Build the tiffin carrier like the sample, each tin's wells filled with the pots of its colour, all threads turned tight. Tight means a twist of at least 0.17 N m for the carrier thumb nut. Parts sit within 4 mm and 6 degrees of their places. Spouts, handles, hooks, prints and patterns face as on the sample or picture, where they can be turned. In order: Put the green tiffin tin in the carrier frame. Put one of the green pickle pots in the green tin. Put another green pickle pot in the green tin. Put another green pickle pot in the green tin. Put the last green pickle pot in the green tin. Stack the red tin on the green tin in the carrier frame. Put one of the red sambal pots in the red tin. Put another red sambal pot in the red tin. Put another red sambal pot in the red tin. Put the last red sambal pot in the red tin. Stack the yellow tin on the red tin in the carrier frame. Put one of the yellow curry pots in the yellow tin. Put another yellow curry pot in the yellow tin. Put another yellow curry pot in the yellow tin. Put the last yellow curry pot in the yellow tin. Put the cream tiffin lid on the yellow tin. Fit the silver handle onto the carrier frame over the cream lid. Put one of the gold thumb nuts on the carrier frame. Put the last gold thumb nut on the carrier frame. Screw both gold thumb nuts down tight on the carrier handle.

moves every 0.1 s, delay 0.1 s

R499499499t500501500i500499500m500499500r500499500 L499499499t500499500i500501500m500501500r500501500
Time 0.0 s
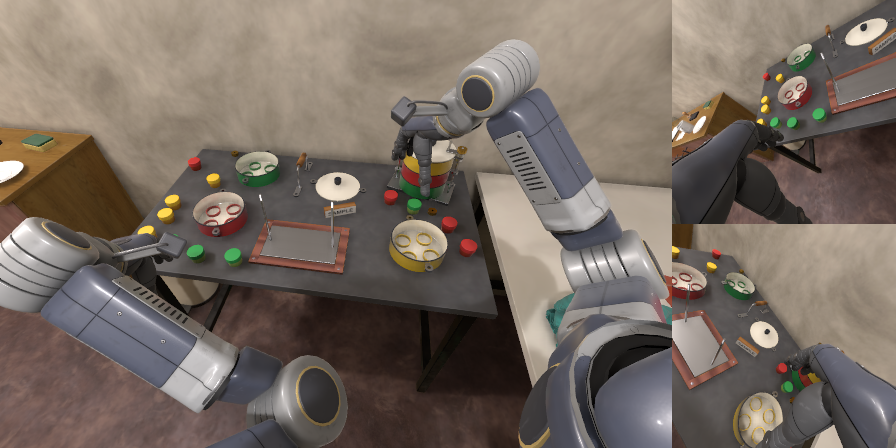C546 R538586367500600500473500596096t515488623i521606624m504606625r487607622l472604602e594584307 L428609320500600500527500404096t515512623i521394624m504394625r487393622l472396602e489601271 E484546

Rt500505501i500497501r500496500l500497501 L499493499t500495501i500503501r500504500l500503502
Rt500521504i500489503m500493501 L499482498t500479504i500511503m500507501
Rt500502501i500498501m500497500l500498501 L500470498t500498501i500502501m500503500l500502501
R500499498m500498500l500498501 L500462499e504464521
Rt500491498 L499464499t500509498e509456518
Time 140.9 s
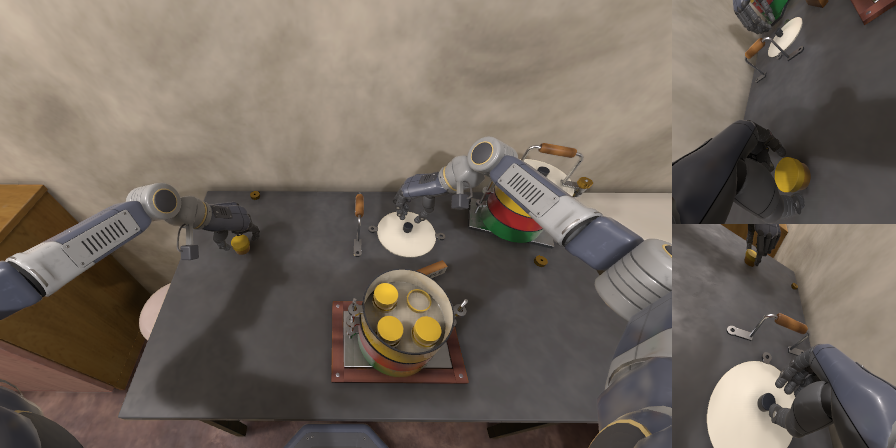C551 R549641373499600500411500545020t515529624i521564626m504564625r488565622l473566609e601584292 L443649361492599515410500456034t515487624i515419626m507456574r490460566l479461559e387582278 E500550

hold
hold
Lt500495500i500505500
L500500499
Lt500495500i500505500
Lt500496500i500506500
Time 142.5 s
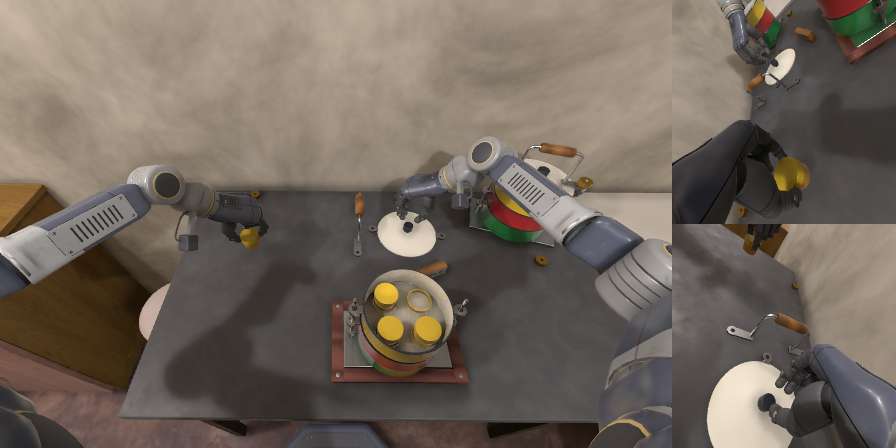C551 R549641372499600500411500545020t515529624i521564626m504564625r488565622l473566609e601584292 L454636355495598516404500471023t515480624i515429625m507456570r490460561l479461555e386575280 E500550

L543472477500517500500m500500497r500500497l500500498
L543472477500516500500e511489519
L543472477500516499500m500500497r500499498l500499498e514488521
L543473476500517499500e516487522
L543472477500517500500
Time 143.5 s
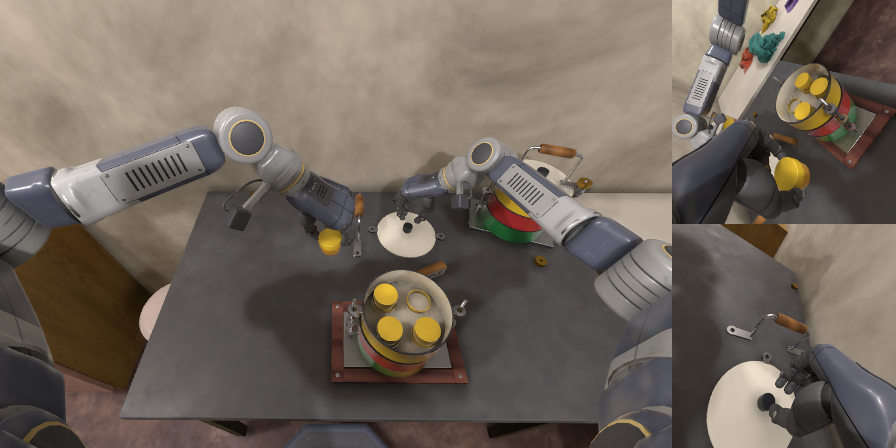C551 R549642373499600500411499545020t515529624i521564626m504564625r488565622l473566609e601584292 L502607330505598517406499533023t515480624i514429625m507455563r490458557l478459551e403563301 E500550

L547491475500518499500e541498523
L547500475500518500500e545501521
L547510474500517500500e548509518
L545517475500516499500e548511514
L540522478500515499500
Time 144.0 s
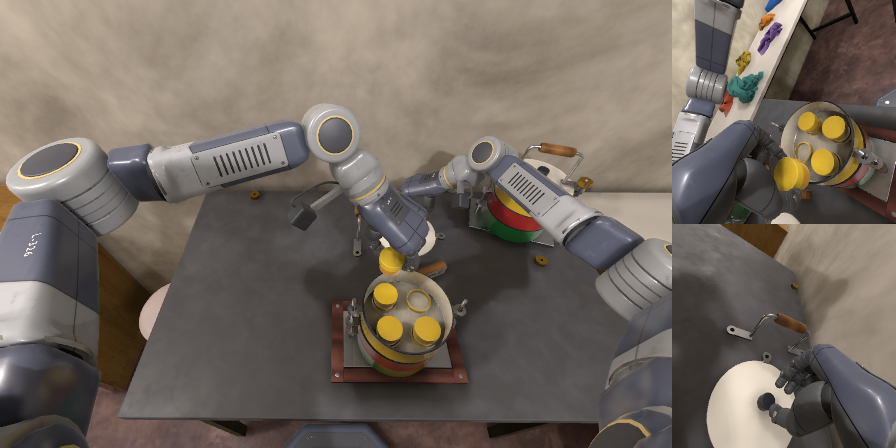C551 R548641372499600500411499545020t515529624i521564626m504564625r488565622l473566609e600584292 L528606317510599513421500562023t515480624i514429625m507455563r490458556l478458551e426561313 E500550

L533524482500513499500
L519525489
L506523495501502500500
L499513499
L498503499500500499500
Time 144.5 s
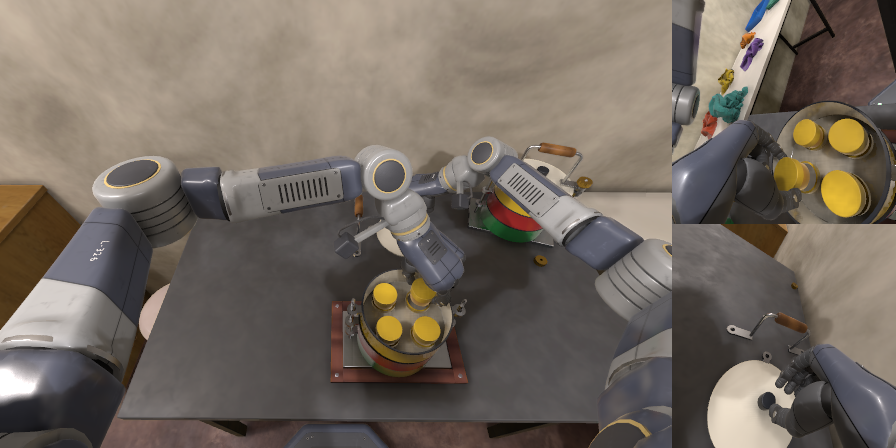C551 R548641372499600500411499545020t515529624i521564626m504564625r488565622l473566609e600584292 L540619310512599512432500573023t515480624i514429626m507455563r490458556l478458551e442568315 E500550

hold
hold
L499499499
Rt500496501i500506501m500497498r500499500
Rt500484503i498520503m500485486r501489493l501495498
Rt500470501i496533500m501481469r502475473l505479487
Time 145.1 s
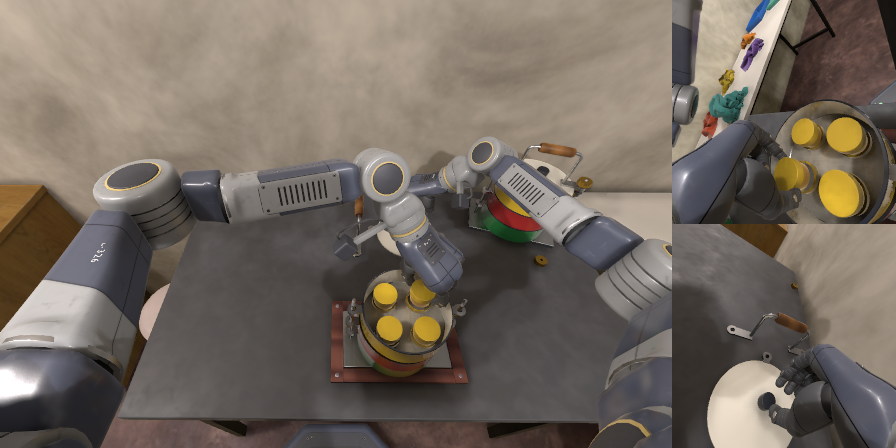C551 R548641372499600500411499545023t515527625i521568626m504562624r488564621l473566609e600584292 L539619311513598512432500573023t515480624i514429626m507455563r490458556l478458551e442569315 E500550

Rt500465498i495533497m502484458r502477457l507471468
Rt500474496i496522495m502494465r501489458l505480458
Rm501500482l501494468
Rm500500493r500503490
Rm500500497r500500495l500500496
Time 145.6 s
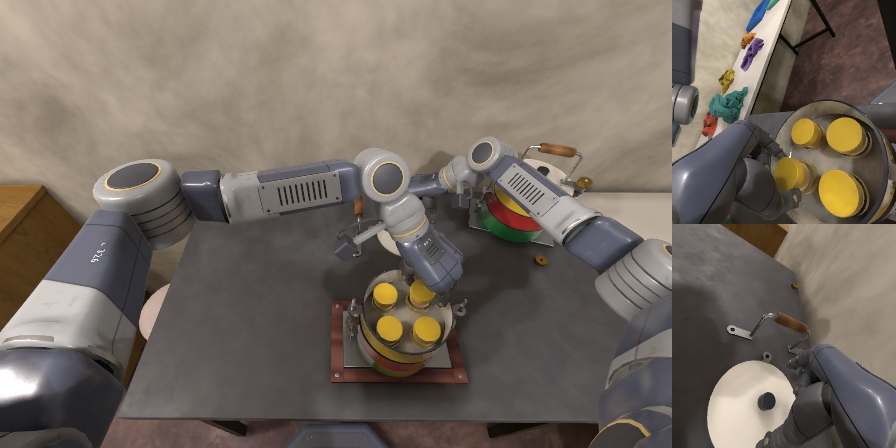C551 R548641372499600500411499545069t515489623i516602625m506544576r490540571l479539565e600584292 L539619311513598512432500573023t515480624i514429626m507455563r490458556l478458551e442569315 E500550

Rm500500498r500500496l500500498
Rr500500498l500500498
Rr500500498l500501497
R499501499t500512501i499494500 L499501499
R499504499t500517501i499489500 L498504499e499499500
R499508499t500516501 L498507498
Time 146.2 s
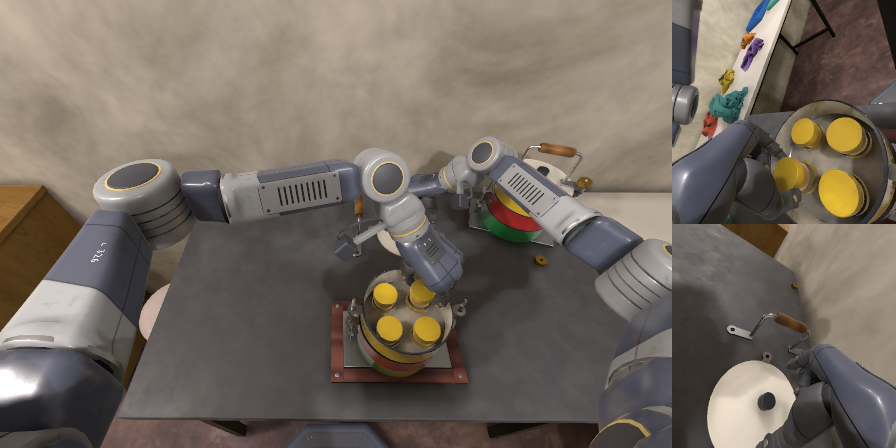C551 R548641373499600500411499545066t515491623i515600626m506544574r490541566l478539560e600584292 L539619311513598512432500573023t515480624i514429626m507455563r490458556l478458551e442569315 E500550

R499511498t500513500 L498507499
R499512498t500514500i500492499 L499506499
R499512499t500513500i500488500
R499511499500500499500t500505500i500487500
R499508499t500502500i500494500
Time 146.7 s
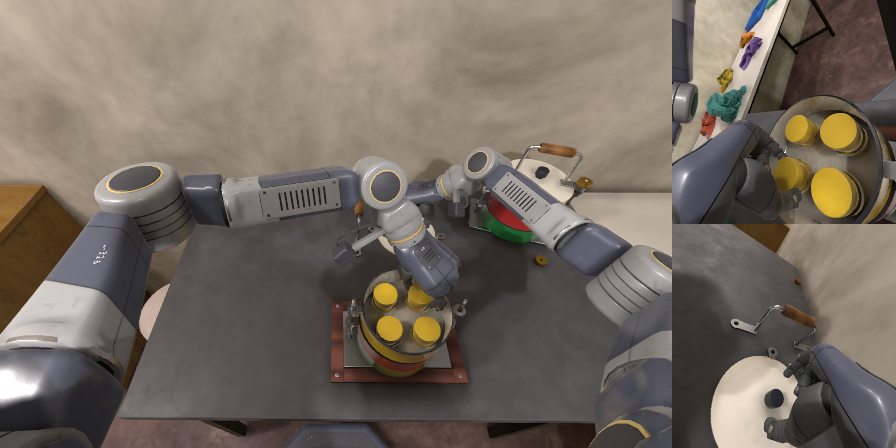C551 R548647372499600500411499545037t515513624i515586625m506544574r490540566l478540560e599587291 L539622311513598512432500573023t514480624i514429626m507455563r490458556l478458551e441570315 E500550

R499505499t500501500i500495500
R499502499
Rt500499500i500499500
Rt501505499i501495499m500500499l501500499
Rt500501500i500499500m499500500l501499500
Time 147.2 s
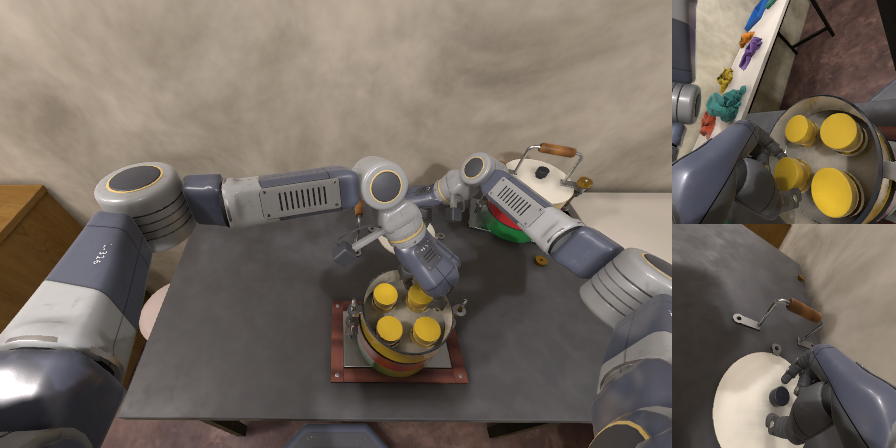C551 R548650372500600500411500545027t515517624i515575625m506544574r490540566l478540560e598588292 L539622311513598512432500573023t514480624i514429626m507455563r490458556l478458551e441570315 E500550

Rt501506499i501494499m500500499r500500499l500500499
Rt500500501i500500501m500500501r500500501l500499500
R498499499i500501500 L498500499
Rr500500501l500500501
R498499499
hold
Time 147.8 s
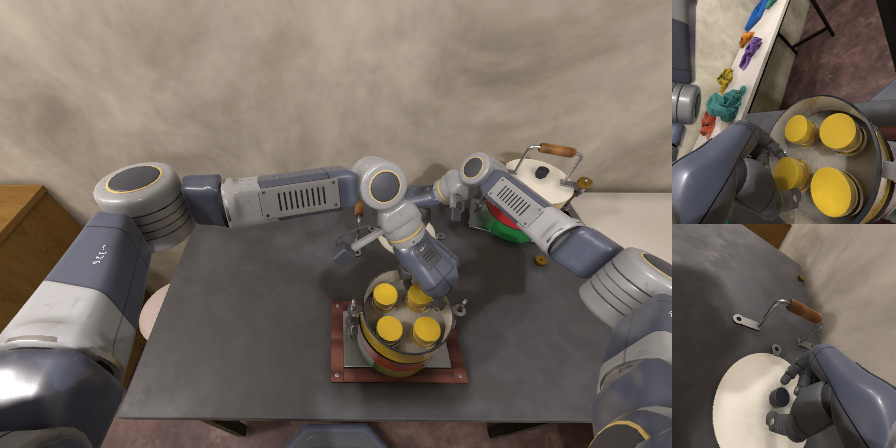C551 R548650372500600500411500545024t515520625i515574625m506543574r490540566l478539560e598588292 L539622311513598512432500573023t514480624i514429626m507455563r490458556l478458551e441570315 E500550

hold
Rt500504499i500499500 Lt501487498i503513497
R499500499t500507499i500496500 L499499499t500495499i501505499
Rt500506500 Lt500501500i500499500
Lt500502500i499498500
Rt500503500i500496500 Lt500503500i499497500
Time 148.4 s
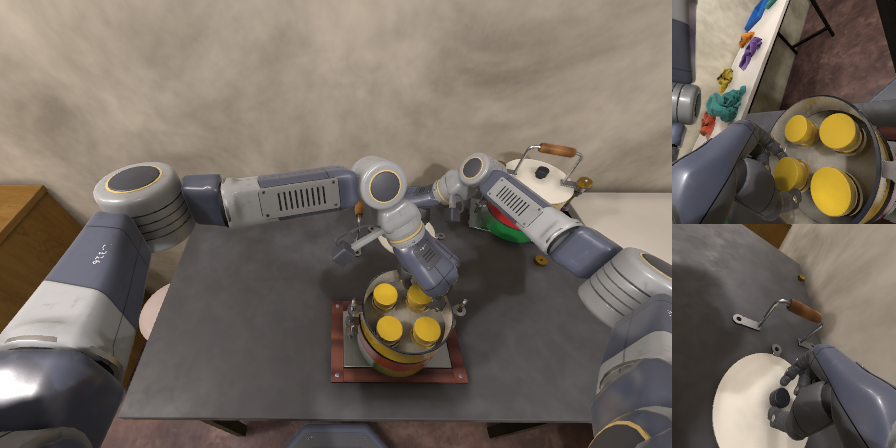C551 R548651373500600500411500545017t515525624i515571625m506543574r490540566l478539560e597588292 L539622311513598512432500573025t514481624i515428626m507455563r490458556l478458551e441570315 E500550

Rt500498500 Lt500504500i500496500
Ri500497500 Lt500507500i500492500m500501504r500500503l500502503
Ri500496500 L499497498t501504500m500501506r500501504l500501503
L499485499r500503504l501502506
R499497498i500496500 L498472501500498500500i501499500m499500506r500501505l500500504
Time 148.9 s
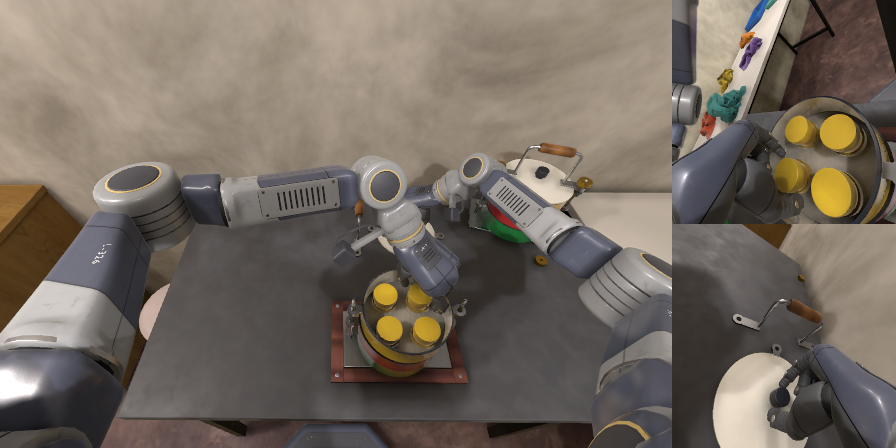C551 R548651373500600500411500545016t515524624i516567625m506543574r490540566l478539560e598588292 L539622310513598512432500573035t514488624i514420626m507456566r490458559l478459553e441570315 E500550

R500488498i500496500 L491470507498493498500m499500505e486486500
R500477499i500496500 L483475514497487497500m500500505r500500504l500500502
R499466500t500504499i500498499e507482502 L478484519496483496500r500500502
R498459499t501514497i501490497m500500498r500500498l501500498e508479502 L477490520495482496500r500500502
R499456497t502523494i503482493m500500497r500500497l501500497e508478502 L477492520495482496500l501500501
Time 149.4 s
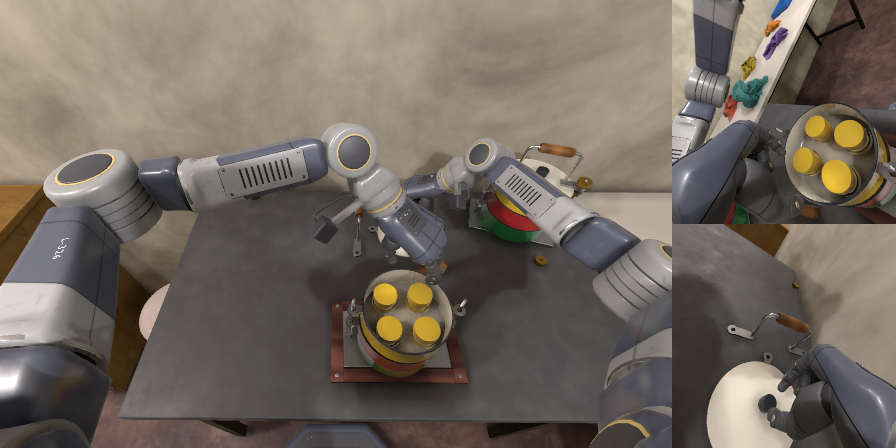C551 R548639372500600500411500545012t515525624i516561625m506544574r490540566l478539560e600584292 L532609317515598510418507557035t515488624i515419626m507456574r490460565l478460558e432565314 E500550

R498456495t500502501i500499501m500500501r500499500l501500500e507479501 L479492519495482496500r500500501
R497457489t499497502i499505503m500500502r500500501l500500501e509481498 L479492519496482496500l500501501
R496461481500499500500t499496503i499505504m500500502e512484493 L478493519496482496500l500501501
R493468472500498500500t500502501i500499501e514488489 L478493519496482496500
R492474466500498500500t500504500i500496500e516490485 L478492520495482496500
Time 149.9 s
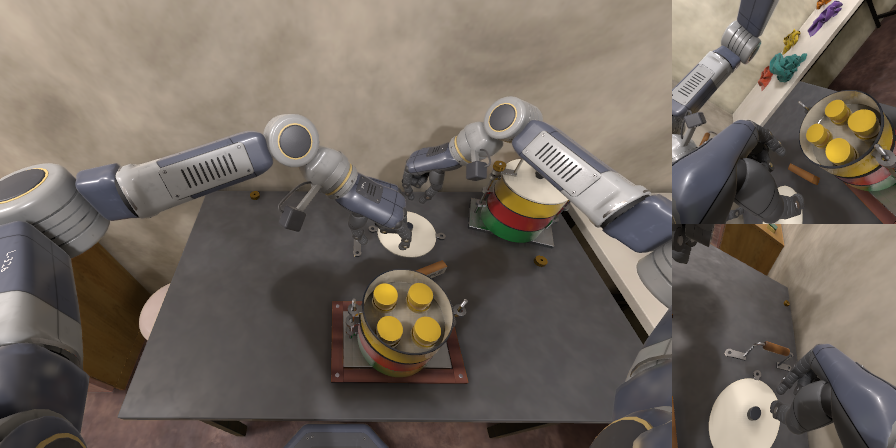C551 R547617366500600500410500544002t515533624i516557626m506543575r490540566l479539559e606573290 L521605329520598507405518525035t515488624i515419626m507456574r490460566l478461559e416566308 E500550

R491481461500498500500t500506500i501494500e516493483 L478492520495482496500
R490486459500498500500t499505500e515496482 L478492519496482496500
R490489458500498500500t500504500e514499481 L478493519496482496500
R490490457499498500500t500504500e512496483 L479493519496482496500
R490490457499497500500t501512496i502487495m500500498r500500499l500500499e511497483 L479493519496482496500
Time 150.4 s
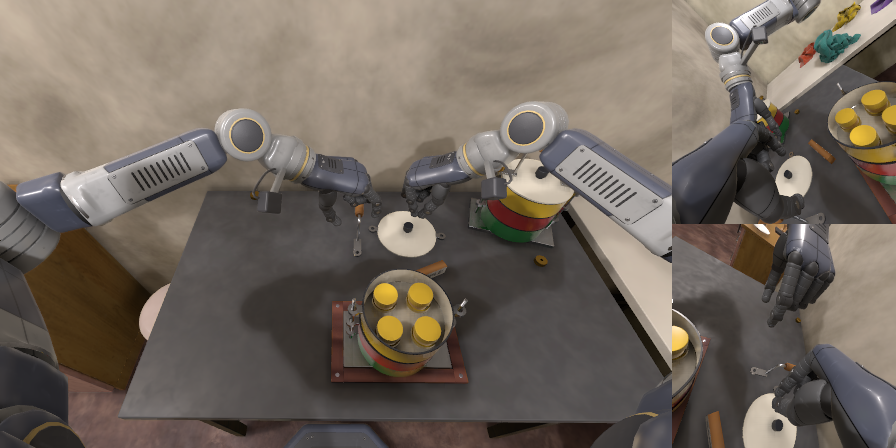C551 R541609345500600501409500541000t515539625i517552626m506543575r490540566l479539559e615570280 L509601340526596506404526490035t515488624i515419626m507456574r490460566l479461560e404566302 E500550

R490490457t503522490i504477489m500500497r500500497l501500497e510498483 L478493520496483496500
R490490458500498501500t501515494i502484494m500500497e509495484 L478492520495482496500
R490489458500497501500t501505498i501494498m500500497r500500497l501501497 L479492520495482496500
R490489457t501502499i501497499m500500497r500500497l501501498 L479492519496482496500
R490490458499498500500t501502499i501498499m500500497l500500498 L478492519496482497500
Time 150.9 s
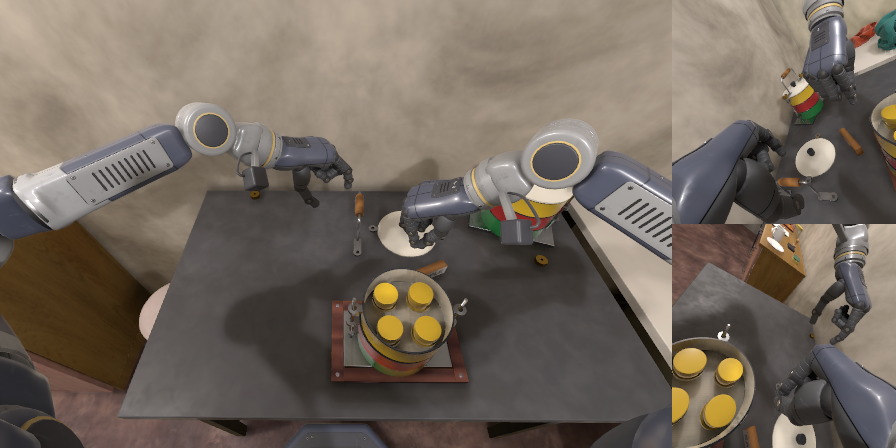C551 R536603323500600501407499537000t514540624i517550625m506544571r490540562l479540556e621567270 L498597352531595507415531457035t515488624i515419626m507456574r490460566l479461560e396562295 E500550

R491491459499498500500t501503499i500501500r500501499l500500499e505493488 L478493519496482497500
R491492461500498500500i500501500m500500501r500501501l500500501 L479493520496482496500
R493498471500498500500m500500502r500501502l500500502 L479492519496482496500e494484493
R496504482r500500502 L478493519495482496500e496480494
R498504492m500500502l500500502 L479493520495482496500
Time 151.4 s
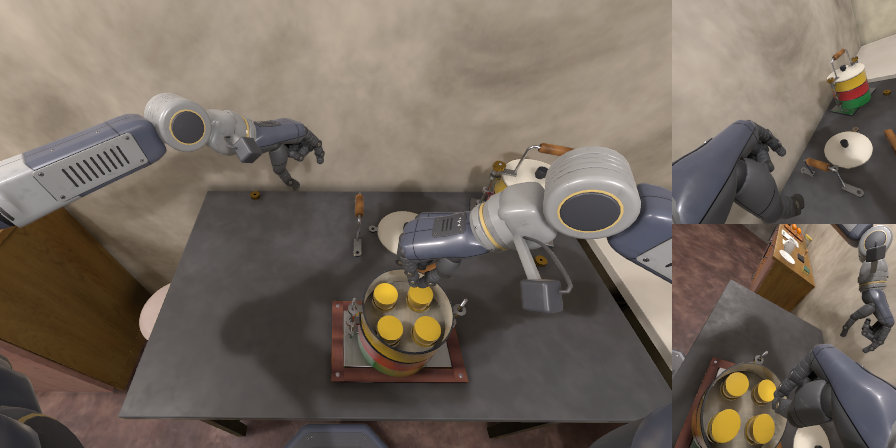C550 R531600304500600501406500534000t514538625i518549625m506544570r490541562l479540556e624565263 L487593363535593510437531429035t515488624i515419626m507456574r490460566l479461560e391556291 E500550

L479492519496482496500
L479492519496482496500
L479492519496482496500
L479492519496482496500e502490500
Rt500503498 L479492519495482496500e502494501
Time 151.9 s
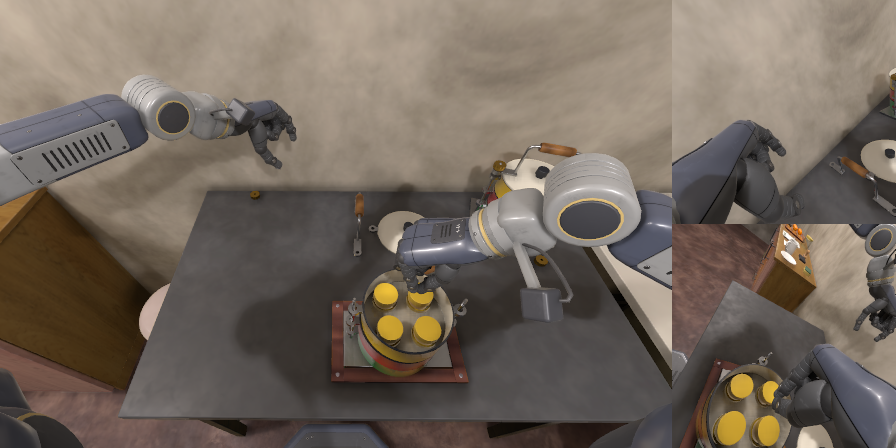C550 R531601303500600500406500533000t514538625i518549625m506544572r490541563l478540558e624565263 L475589374538591514467528410035t515488624i515419626m507456574r490460566l479461560e391546288 E500550

L479492519495482496500e503497503
Rt500504498 L479492519496482497500e503501504
Rt500505499i500500499m500500499r500500499l500500499 L479493518496482497500e504500505
Rm500500498l500500498 L479492519495482496500e506496506
Rm500500497r500501498 L479492519495482496500e507501508
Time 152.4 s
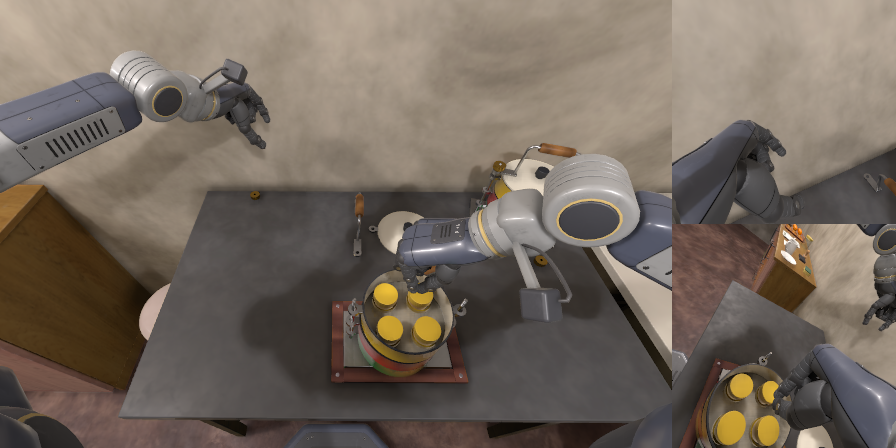C551 R531601303500600500406500533000t514538624i518549625m506544571r490541563l478540557e624566263 L465586384539590519497521402035t515488624i515419626m507456574r490460566l479461560e392545289 E500550

Rt501505498 L480492519496482496500e507505509
Ri501501500 L480493519496481496500e509498509
L479492519496481496500
Ri500501500 L479492518496482497500
L480492518496482497500
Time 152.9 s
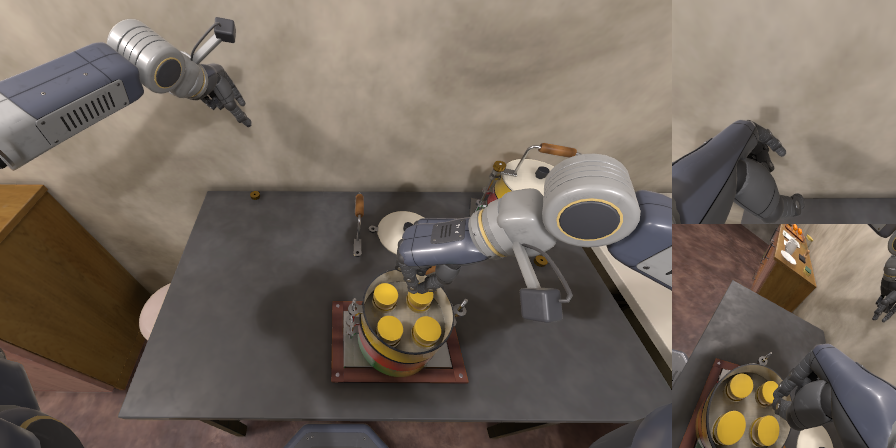C551 R531601303500600500406500533000t514538624i519549625m506544569r490541561l478540556e624566263 L454582396539589524532511406035t515488624i515419626m507456574r490460566l479461560e396543293 E500550

Rl501500499 L480492519495482496500
L480493518496483496500
L484497514497486497500
Rt500504499i500502500 L489502509498490498500
L495503504
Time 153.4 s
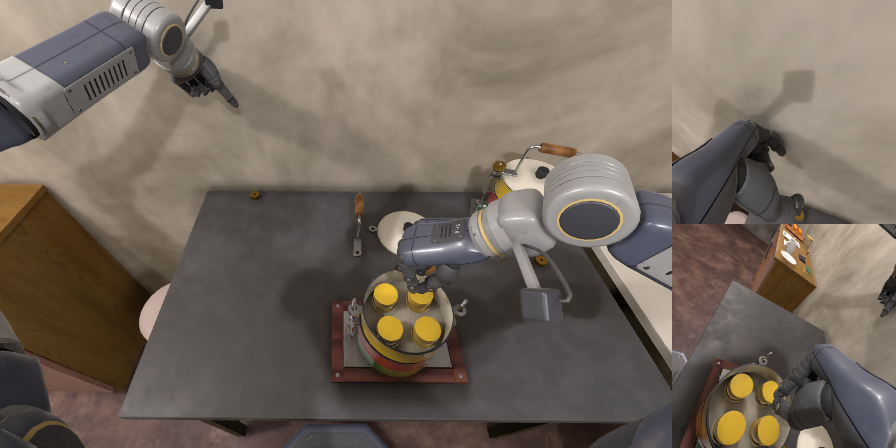C551 R531601303500600500406500533000t514538624i518549625m506544569r490541561l479540555e624566262 L443579407537588529561500421035t515488624i515419626m507456574r490460566l479461560e404541299 E500550

hold
L499500500
hold
R500500499 Li499496499
hold
R501503506t500502499i500504501 L499506495500499500500t500495500i500504500e499498499
R504510518t500493500i499514503m500500502r500499502l500500502 L499517489500497500500
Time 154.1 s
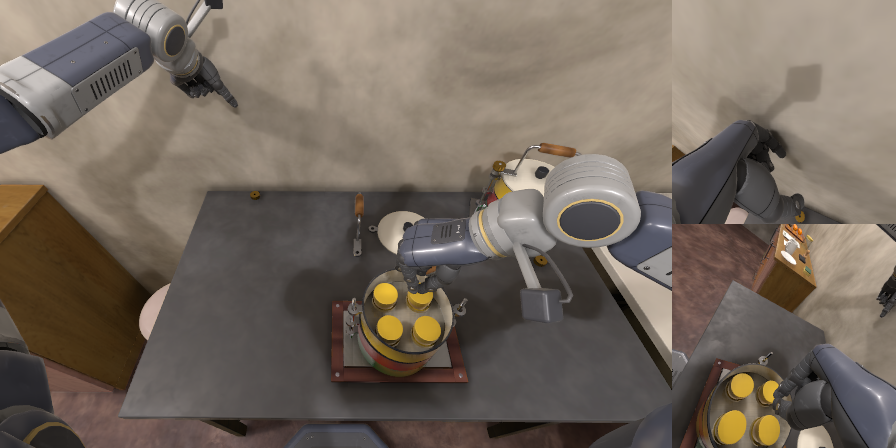C550 R531601303500600500406500533000t514538624i518549625m506544569r490541561l479540555e624566263 L442579407536588530564500423034t515488624i515421625m507456574r490460566l479461560e405542301 E500550

R507516530t500483500i498525502m500500505r500500502l500499504 L500530486499495500500t500495500
R509521538t500481500i497526501m500500505r499500503e493510513 L501542488499493500500t500499500i500501500
R510524543t500487500i498517499m500500504 L502549492500492500500t501493499i501507499m500500499l500500499
R511524545i499506498r500500502l500500501 L502551497500492500500t500498500i500501500m500501500l501500500e505518507
R511524545500499500500t501499500i500500499l500500501 L501551500500492500500t500493499i500507499m500500499e510520511
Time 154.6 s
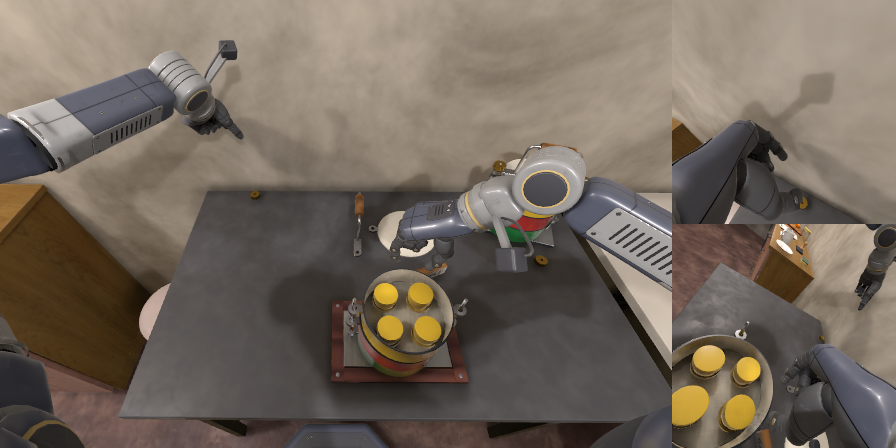C551 R536612322500600500406500533025t514519624i516575627m506543574r490541564l479539559e622571268 L442600403533588533572499431023t515480624i516429625m507456574r490460566l478461559e402546300 E500550

R511524545t501501500r500499501 L501550501500492500500t499501500i499497500m500500501e512525512
R511524544i500499500r500499501 L501550501500492500500e513527511
R511524544e492506512 L501550502500493501500e516528511
R511524545e481510523 L501550504500495501500e517530510
R510524545i499499500e477512526 L501549506501497500500e519531509
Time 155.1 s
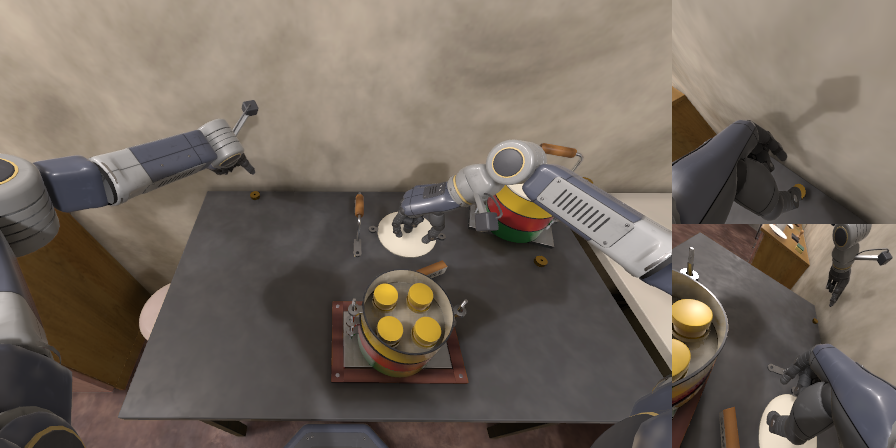C551 R543626347500600500405500533023t515520624i516574626m506543574r490540566l478539560e615577278 L443628404527589537581500441023t515480624i515427625m507456575r490460566l479461559e408559305 E500550

R510524544t500501501i499498500e475510527 L500543506e518527507
R511523545e472507528 L499533504
R509522537e473506525 L499520502
R506519526 L500508500
R504513514
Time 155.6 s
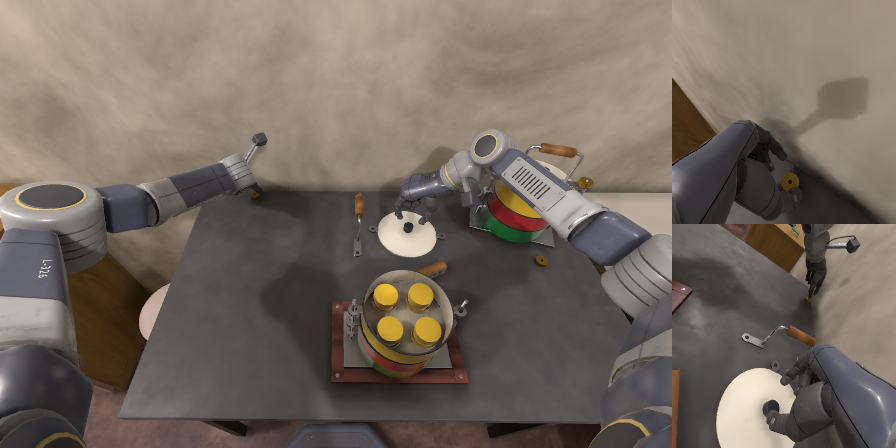C551 R548639369500600499405500532022t515521625i515572626m506543574r490540566l478539560e601581292 L443647407527588538582500443024t515480624i515426625m507456575r490460566l479461559e416571307 E500550

R502505504
hold
R500499499
hold
hold
hold
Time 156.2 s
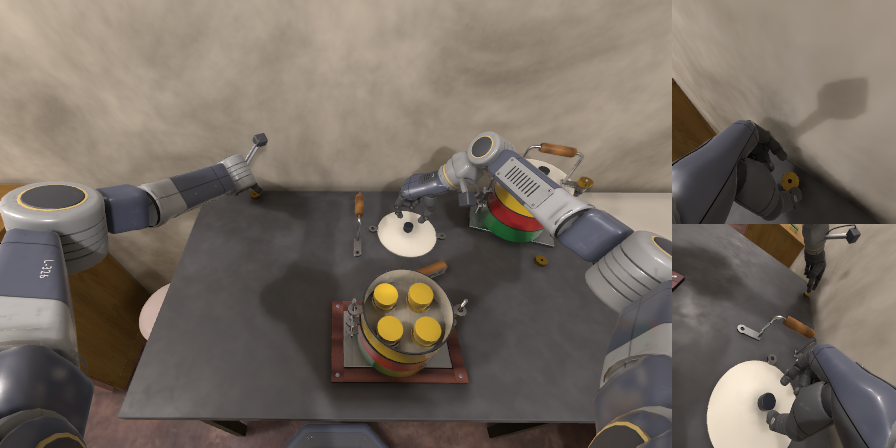C551 R549641372500600500405500533022t515521625i515572626m506543574r490540566l478539560e598583294 L443646407527588538582500443024t515480624i515426625m507456575r490460566l479461559e416572308 E500550

hold
L500498499
hold
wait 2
R500508499
R500517499500499499500
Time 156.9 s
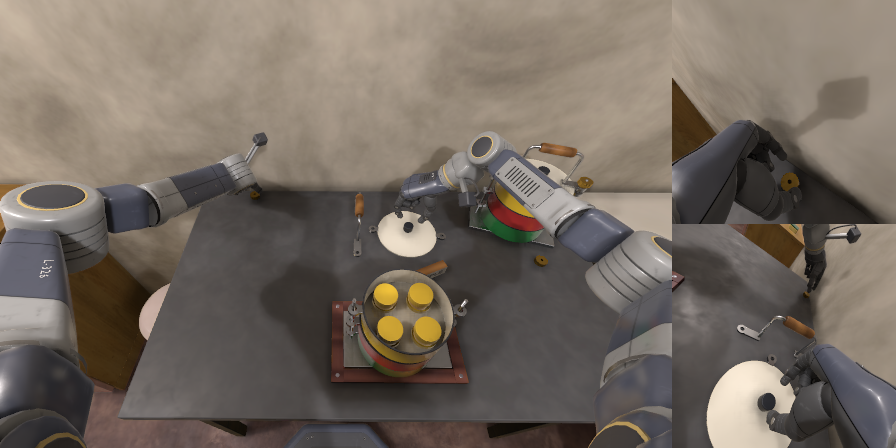C551 R549641372500600500405500533022t515521625i515572626m506543574r490540566l478539560e598583294 L443646407527588538582500443024t515480624i515426625m507456575r490460566l479461559e416571308 E500550

R499521498
R500518498
R501510499
hold
hold
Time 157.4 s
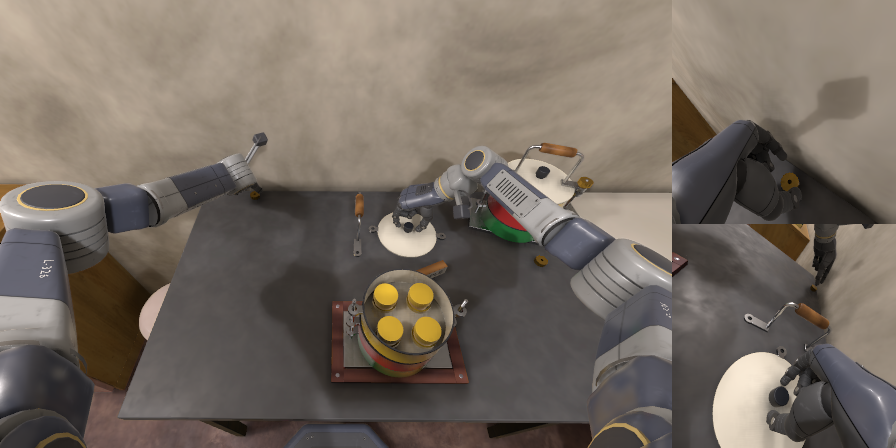C551 R549650372501600500405501532022t515521625i515572626m506543574r490540566l478539560e596587294 L443646407527588538582500443024t515480624i515426625m507456575r490460566l479461559e416571308 E500550

R499500498t500505500i500494500
Rt500506500i500493500
R500500499t500506500i500493500
Rt500505500i500493500
Rt500505500i501493500
Rt500501499i500496499
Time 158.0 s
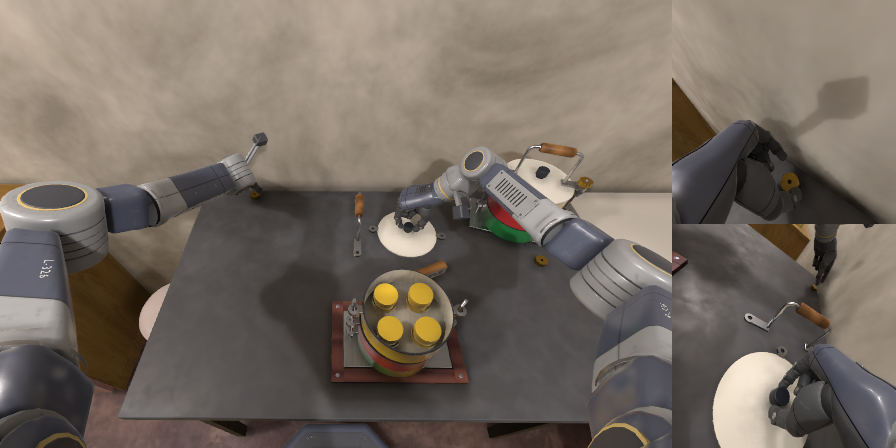C551 R549650372501600500405501532011t515527625i515564626m506543574r490540566l478539560e595587294 L443646407527588538582500443024t515480624i515426625m507456575r490460566l479461559e416571308 E500550

Rt501511497i502488496m500500498r500500499l501500499
Rt502522492i504478491m500500497r500500497l501500497
Rt503530489i505473488
R500498499m500500497r500500497l501500497
R500491498i504473488m500500497r500500497l501501497
R500484498m500500497
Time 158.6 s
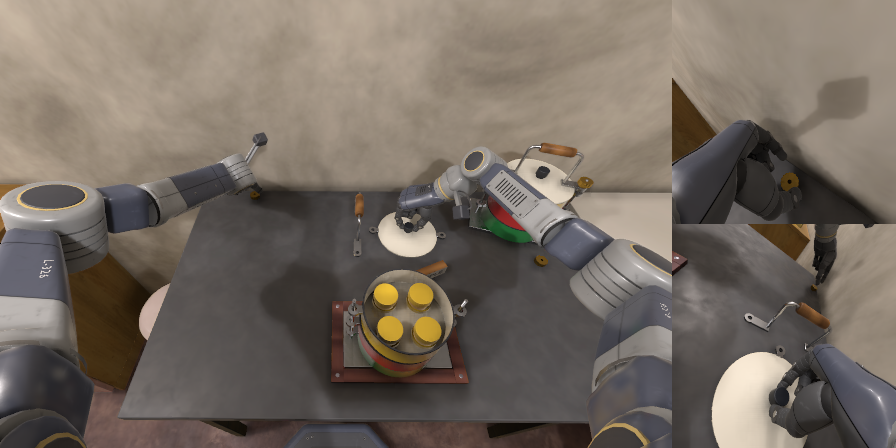C551 R549650372501600500405501532009t515529624i516561626m506543571r490540563l479539557e595587294 L443646407527588538582500443024t515480624i515426625m507456575r490460566l479461559e416571308 E500550

R499480499m500500497r500500497l500500498e504488501
R500479499m500500497r500500497l500500498
R500480499
R499483499t505528489m500500497r500501498l500501498
R499489499
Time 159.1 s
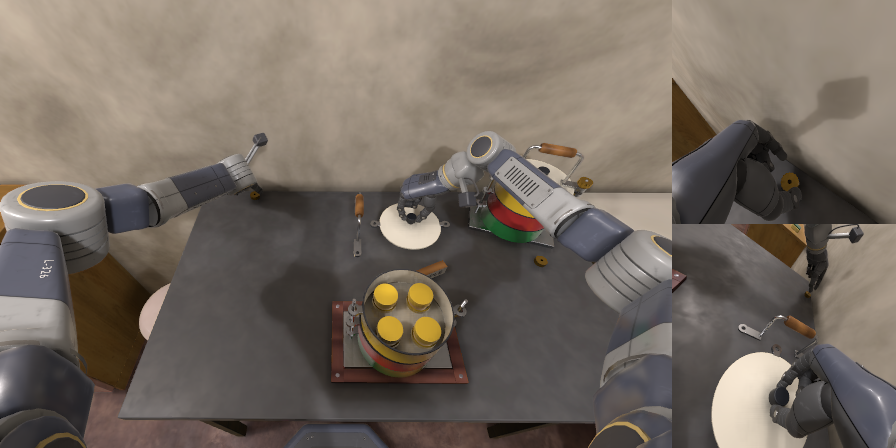C551 R549640372501600500405501532009t514529624i518562626m506544566r490540558l479540553e598583294 L443646407527588538582500443024t515480624i515426625m507456575r490460566l479461559e416572308 E500550

hold
Rt505528489m500501498r499501499l500501499
hold
hold
Rt505528489r500501499
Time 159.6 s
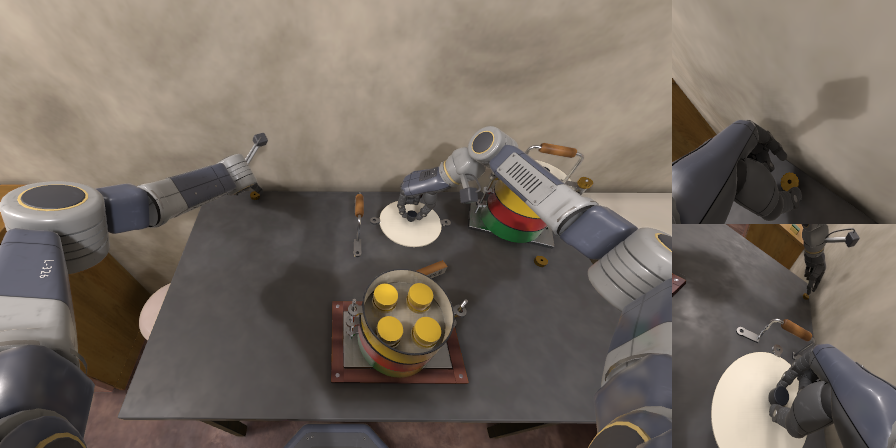C551 R549639372501600500405501532009t515529624i518562626m507545563r490541557l478541551e598582294 L443646407527588538582500443024t515480624i515426625m507456575r490460566l479461559e416572308 E500550

R500491499
R500477499
R500462497e506482501
R499452494e508477501
R497450486500499500500e511477497
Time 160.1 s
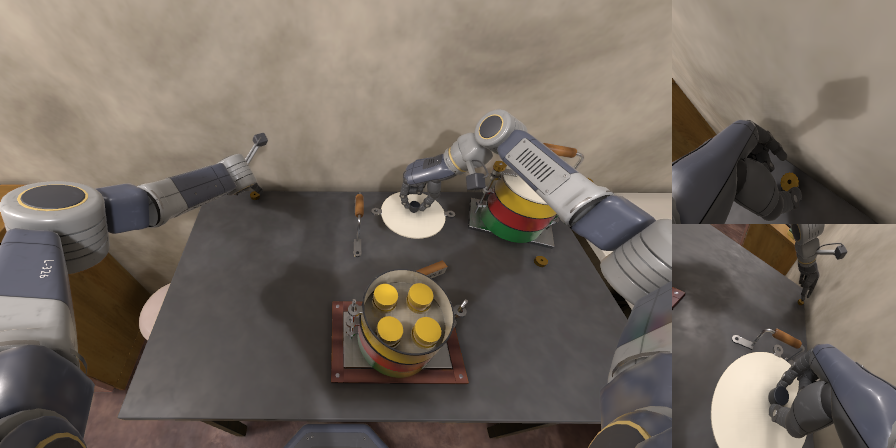C551 R549630372501600500405501532009t516529624i518562626m507545563r490542556l478541551e600578294 L443646407527588538582500443024t515480624i515426625m507456575r490460566l479461559e416572307 E500550

R493454474e516481490
R491464462500498501500e520488483
R489475454500498501500t506528489r500501500l500501500e521493479
R488483449500497500500e520497477
R488488447e517499478
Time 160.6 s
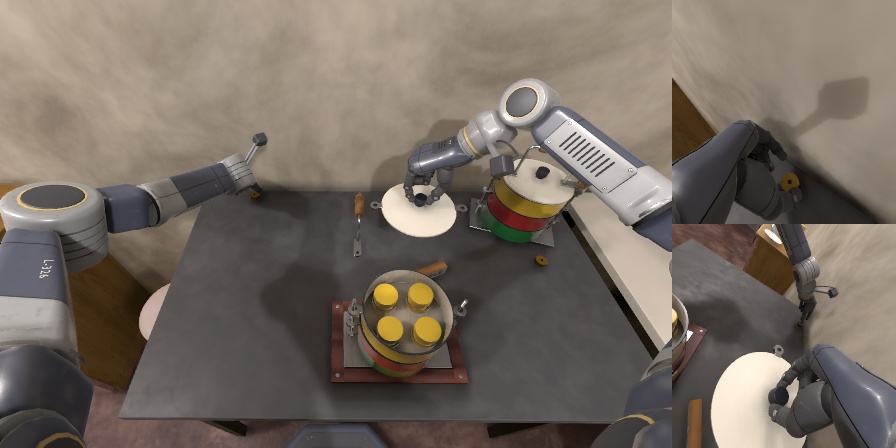C551 R544608354500600501404500529009t517529624i518562626m507545563r490542556l478542551e610569287 L443646407527588538582500443024t515480624i515426625m507456575r490460566l479461559e416572308 E500550

R487490447499497500500e516498478
R487490448499497501500e514500478 L500499499
R487491447499497501500e512500479
R487490447500497500500e511498480
R487490447500497500500e510496482
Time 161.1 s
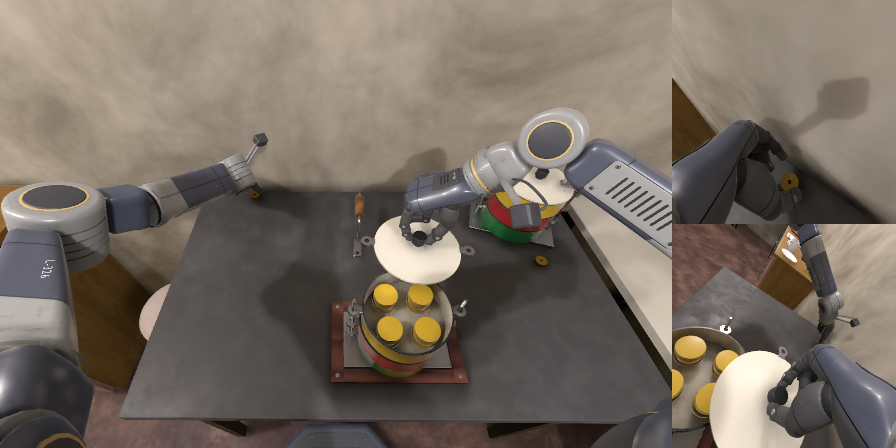C551 R537603326500600501403500524009t519529624i517562626m507545563r490543556l478542551e619568274 L443647407527588538582500443024t515480624i515426625m507456575r490460566l479461559e416572308 E500550

R487490448499497500500e509495484
R489494455e506498487
R492500468500498500500t501528489e504501490
R495504481500499501500e501503494
hold
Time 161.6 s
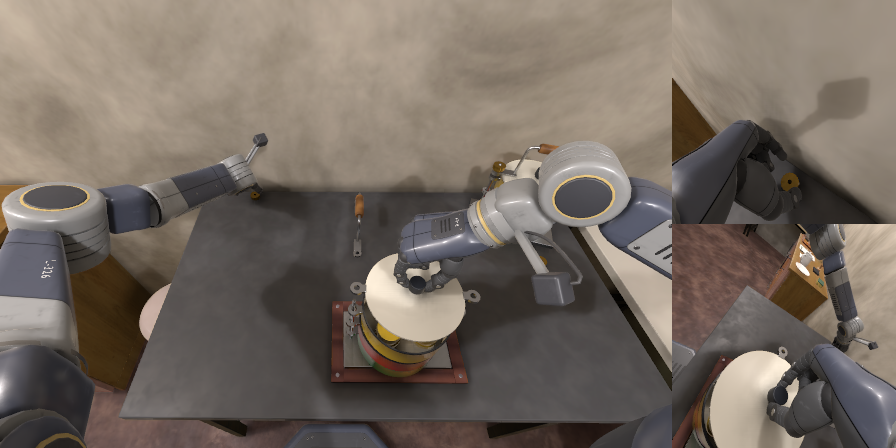C550 R531601304500600501402500520009t519529624i517562626m507545563r490543556l478542551e623567265 L443647407527588538582500443024t515480624i515426625m507456575r490460566l479461559e416572308 E500550

R500500498
hold
hold
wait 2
R500500499
hold
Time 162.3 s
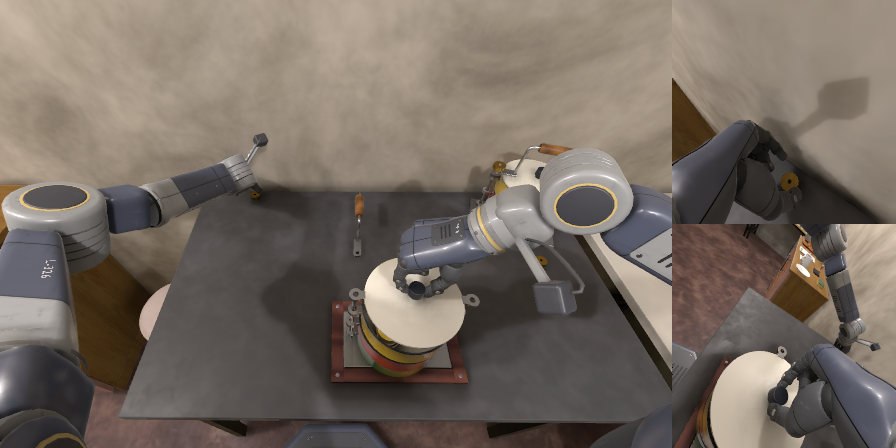C551 R531602303499600500402499520009t518529624i517562626m507545563r490543556l478542551e623567264 L443647407527588538582500443024t515480624i515426625m507456575r490460566l479461559e416572308 E500550

hold
hold
R499503500501497500500
R498506501503495500500
R499508501
R499508500501499500500
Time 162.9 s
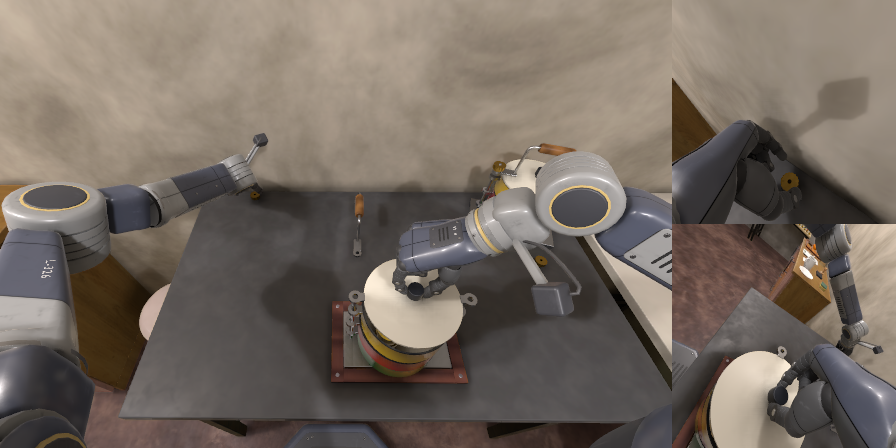C551 R531603303499600502401499516009t518529624i517562626m507545563r490543556l478542551e623569264 L443647407527588538582500443024t515480624i515426625m507456575r490460566l479461559e416572308 E500550

R500508499
R500508499
R500509499
R499510499
R499510499
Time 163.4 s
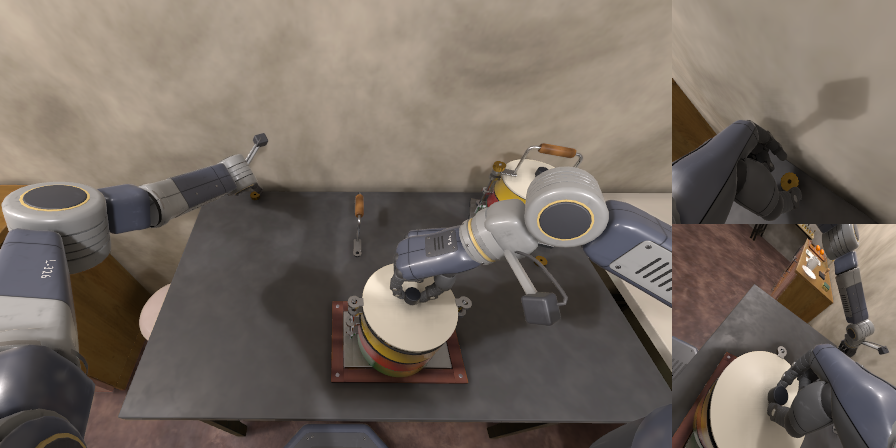C551 R531609304499600503401499515009t518529624i517562626m507545563r490543556l478542551e623572263 L443647407527588538582500443024t515480624i515426625m507456575r490460566l479461559e416572308 E500550

R500509499e500502499
R500505499
hold
hold
hold
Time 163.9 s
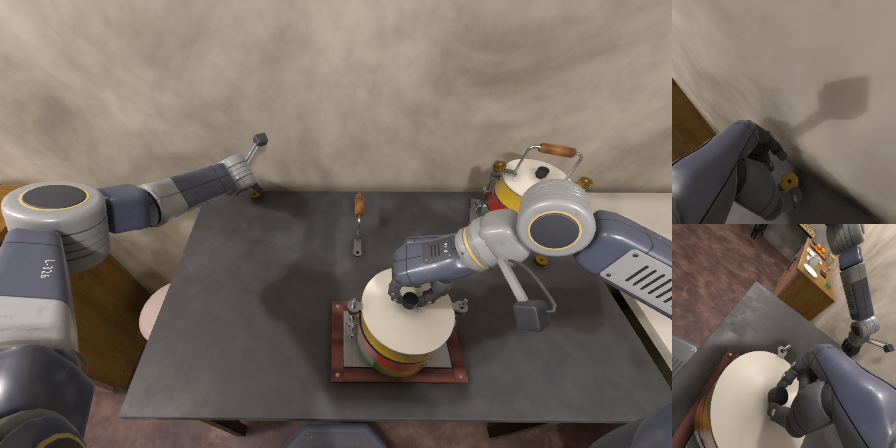C551 R531612304499600503401499515009t518529624i517562626m507545563r490543556l478542551e623573262 L443646407527588538582500443024t515480624i515426625m507456575r490460566l479461559e416572308 E500550

Rt501515496i501485495
Rt499500500i500499500
Rt500498500i500501500
R500499499t500498500i500503500
Rt500497500i500503500
Rt500493500i500508500m500499503r500499502l500499501
Rt498494500i499508500m500500506r500498504l501498505
R500497499t498497500i498505499m500498507r500499503l500499503
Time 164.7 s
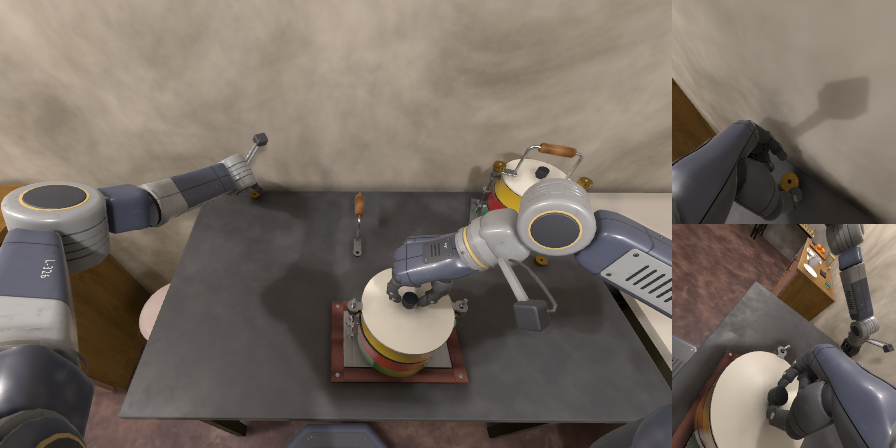C551 R531612304499600503401499515016t518524624i517567626m507544564r490543557l478542551e623573262 L443646407527588538582500443024t515480624i515426625m507456575r490460566l479461559e416572308 E500550

R500486499m500500506r500499506l501498505
R499477503m500500505l500499504
R495485519500499498500r500499505
R491499536499498497500t499500500r500500502e486489537
R490508545499498497500m500500501r500500502l501500501
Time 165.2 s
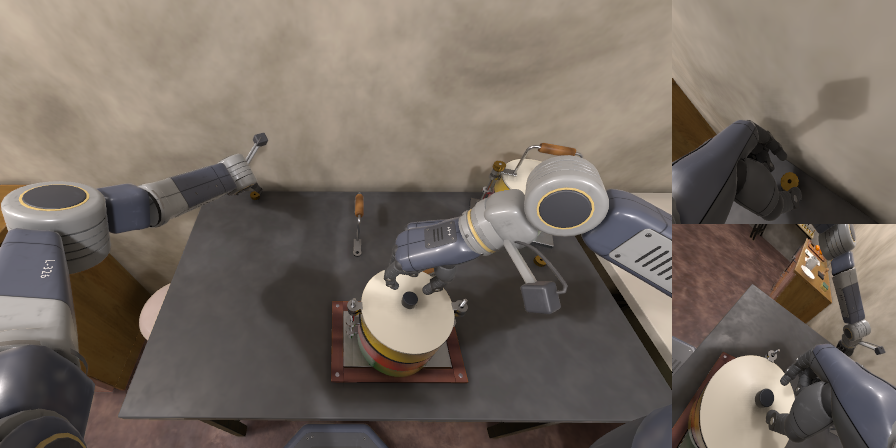C550 R530606308500600503401500515022t516521624i515572625m507544573r490541564l478539558e622570268 L443646408527588538582500443024t515480624i515426625m507456575r490460566l479461559e416572308 E500550

R490512547500499497500
R490513546500499496500l501500501
R489513546500498496500e473500535
R489513546500498497500e472499532
R490513546500499497500e470500530
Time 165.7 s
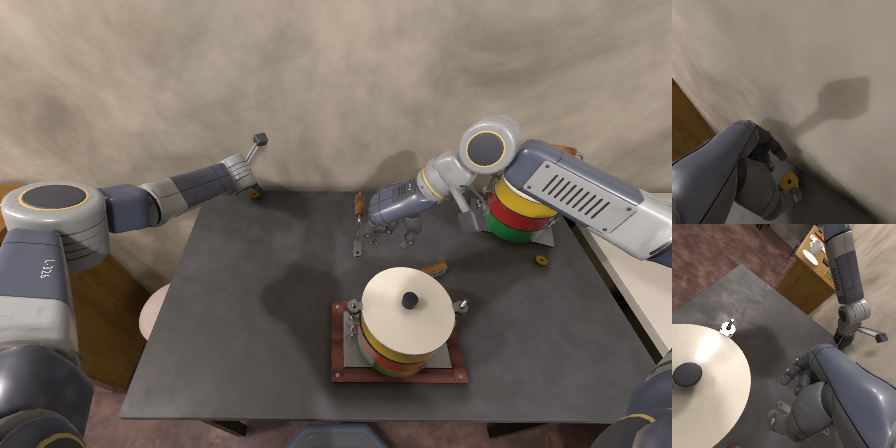C551 R526611330506600501401506512022t515521624i515572625m507543574r490540566l479539559e610568287 L443646407527588538582500443024t515480624i515426625m507456575r490460566l479461559e416572308 E500550

R491513546500499497500e468499529
R490513546500499497500e464501528
R490512546500499497500e460501527
R490513546500498497500e456500525
R491513545500498497500e451499524
